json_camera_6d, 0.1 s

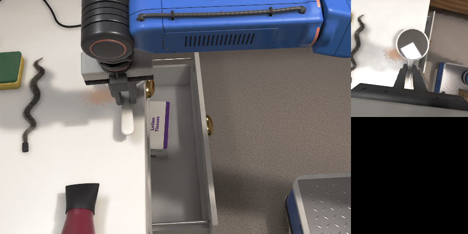R -108 -42 941, 0 37 93, 100 -9 4, 20. Camera 1580, -1 -59 -81
{"arm": {"position": [-0.108, -0.042, 0.941], "rotation": [-0.093, -0.924, 0.372, 0.996, -0.086, 0.036], "gripper": 0.020}}

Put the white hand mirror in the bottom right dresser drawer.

{"arm": {"position": [-0.082, -0.059, 0.946], "rotation": [-0.088, -0.927, 0.365, 0.996, -0.081, 0.035], "gripper": 0.000}}
